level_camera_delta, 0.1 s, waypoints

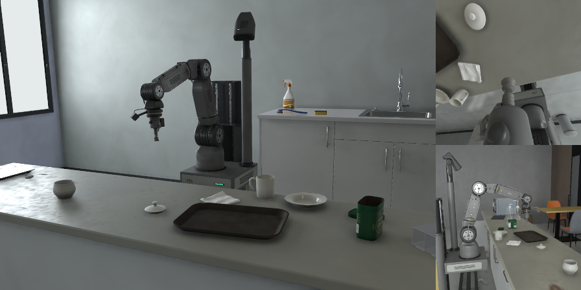R -254 283 1630, 4 100 -7, -83 7 55, 40. Base. Camera 515, 0 18 98, 100 2 0

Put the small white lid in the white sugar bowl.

R501556456490517493500
